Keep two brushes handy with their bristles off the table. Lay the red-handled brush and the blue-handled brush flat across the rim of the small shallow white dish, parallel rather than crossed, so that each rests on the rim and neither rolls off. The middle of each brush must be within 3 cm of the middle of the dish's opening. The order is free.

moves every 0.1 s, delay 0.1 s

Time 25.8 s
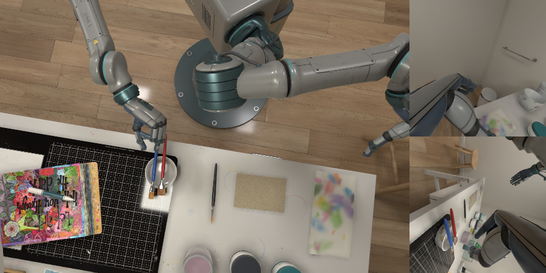C582 R464695273486549414599500484004t514531622i515564622m506536586r492532578l482532570e421680396 L603662257471565430406493533093t515510622i521397619m504395623r487394619l472398598e509637292

R502481524
R501491511
hold
hold
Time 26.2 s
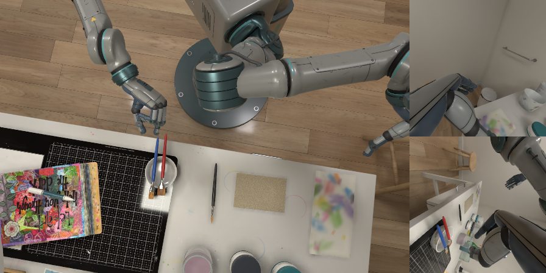C582 R465690280486550414599500484004t514531622i515564622m506536586r492532578l482532570e420677402 L603662257471565430406493533093t515510622i521397619m504395623r487394619l472398598e509637292

hold
hold
hold
hold
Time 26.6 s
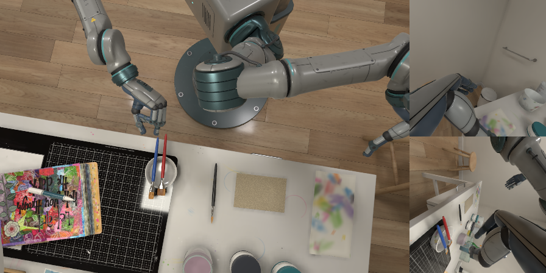C582 R465690280486550414599500484004t514531622i515564622m506536586r492532578l482532570e420677402 L603662257471565430406493533093t515510622i521397619m504395623r487394619l472398598e509637292

hold
hold
hold
hold
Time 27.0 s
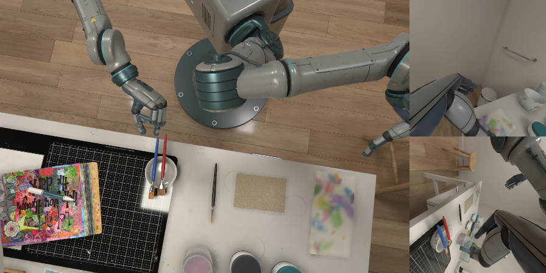C582 R465690280486550414599500484004t514531622i515564622m506536586r492532578l482532570e420677402 L603662257471565430406493533093t515510622i521397619m504395623r487394619l472398598e509637292

hold
hold
hold
hold
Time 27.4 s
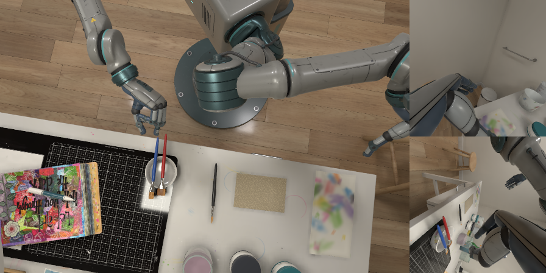C582 R465690280486550414599500484004t514531622i515564622m506536586r492532578l482532570e420677402 L603662257471565430406493533093t515510622i521397619m504395623r487394619l472398598e509637292

done
